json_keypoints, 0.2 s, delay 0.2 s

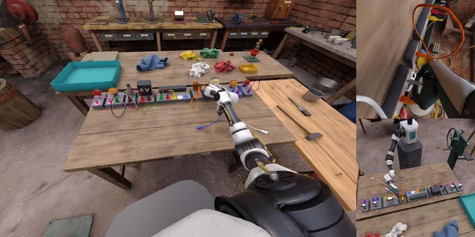R 643 -533 854, 69 -56 -46, 64 77 4, 2, tips 17 34 106, 19 57 108, 7 45 63, -10 43 55, -22 42 51. Base. Camera 99 -35 1391, 57 -27 -77, -39 -92 3
{"arm": {"points": [560.0, -466.4, 909.1, 635.9, -541.7, 853.6, 650.0, -524.9, 854.4], "thumb": [16.9, 34.2, 105.8], "index": [18.5, 57.2, 108.0], "middle": [6.6, 45.0, 62.6], "ring": [-10.1, 43.0, 55.5], "little": [-21.8, 41.8, 50.6]}, "base": [0.0, 0.0, 0.000]}

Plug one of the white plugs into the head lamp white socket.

{"arm": {"points": [559.4, -466.9, 906.1, 635.6, -541.6, 850.2, 648.5, -526.2, 850.9], "thumb": [18.9, 45.7, 100.4], "index": [21.3, 43.8, 100.5], "middle": [6.6, 44.9, 63.1], "ring": [-10.6, 42.6, 55.7], "little": [-21.4, 41.8, 50.7]}, "base": [0.0, -0.1, 0.000]}
